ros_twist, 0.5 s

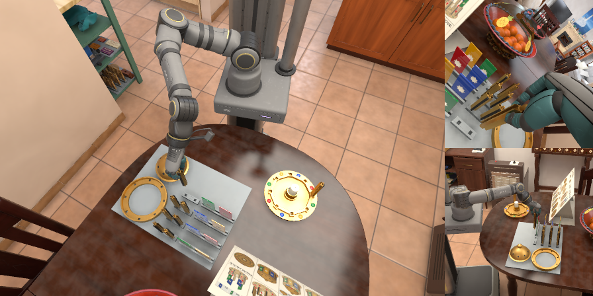R 519 -118 236, 1 0 -100, 97 -24 1, 3, tips 12 28 104, 13 49 105, 6 37 54. Base. Camera 776 93 918, -48 -13 -87, -22 97 -2

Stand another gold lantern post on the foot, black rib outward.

twist: {linear: {x: -0.023, y: 0.223, z: -0.029}, angular: {x: -0.01, y: 0.00, z: 0.63}}
gripper: {position: 0.000}
thumb: {thumb_x: 0.000, thumb_y: 0.000, thumb_z: 0.000}
index: {index_x: 0.000, index_y: 0.000, index_z: 0.000}
middle: {middle_x: 0.000, middle_y: 0.000, middle_z: 0.000}
cmd_vel: {linear: {x: 0.000, y: 0.000}, angular: {z: 0.000}}
